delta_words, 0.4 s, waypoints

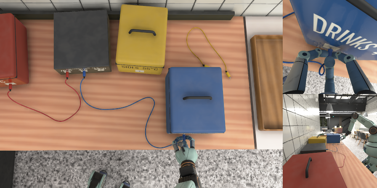R 219 1146 1, 7 70 71, 99 3 -13, 13, tips 0 -13 139, 2 10 145, 18 -11 96. Base. Camera 1192, 1 98 18, 100 -2 0

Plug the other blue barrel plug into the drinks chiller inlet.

R left 1 away 3 cw 4 close 13t500510494i496485494m500500500 B500500500
